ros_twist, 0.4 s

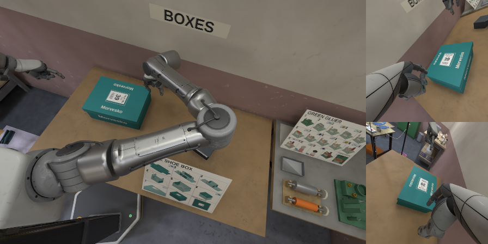R 489 -446 362, -9 -15 -98, 53 83 -17, 38, tips 12 13 134, 16 89 136, 7 47 80, -11 43 71. L 575 93 333, 0 0 -100, -61 79 0, 0, tips 27 -85 102, 31 -119 131, 5 -44 70, -11 -40 63. Base. Camera -40 -490 1062, 44 -11 -89, -7 -99 9

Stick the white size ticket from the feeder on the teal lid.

right_twist: {linear: {x: -0.003, y: 0.001, z: 0.002}, angular: {x: 0.00, y: 0.00, z: 0.00}}
right_gripper: {position: 0.038}
right_thumb: {thumb_x: 0.000, thumb_y: 0.000, thumb_z: 0.000}
right_index: {index_x: 0.000, index_y: 0.000, index_z: 0.000}
right_middle: {middle_x: 0.000, middle_y: 0.000, middle_z: 0.000}
right_ring: {ring_x: 0.000, ring_y: 0.000, ring_z: 0.000}
left_twist: {linear: {x: -0.003, y: 0.001, z: 0.001}, angular: {x: 0.00, y: 0.00, z: 0.00}}
left_gripper: {position: 0.031}
left_thumb: {thumb_x: -0.035, thumb_y: 0.164, thumb_z: 0.084}
left_index: {index_x: -0.013, index_y: 0.011, index_z: 0.008}
left_middle: {middle_x: 0.000, middle_y: -0.067, middle_z: 0.130}
left_ring: {ring_x: -0.001, ring_y: -0.025, ring_z: 0.111}
cmd_vel: {linear: {x: 0.000, y: 0.000}, angular: {z: 0.000}}
